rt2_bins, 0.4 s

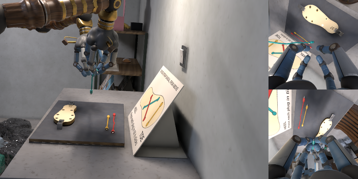R 803 -62 263, -15 32 -94, -89 38 27, 13, tips 0 -17 178, 18 1 178, 0 15 178, -14 -1 178. L 761 120 212, 19 -32 -93, -94 22 -27, 38, tips 0 29 179, 29 0 179, 0 -29 179, -29 0 179. Camera 885 -1252 468, 6 97 -23, 100 -4 7

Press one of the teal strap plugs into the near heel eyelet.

0 139 118 146 152 132 158 255 128 128 128 128 128 128 128 128 128 128 128 128 125 106 128 128 128 128 206 128 128 128 128 128 128 128 128 128 128 128 128
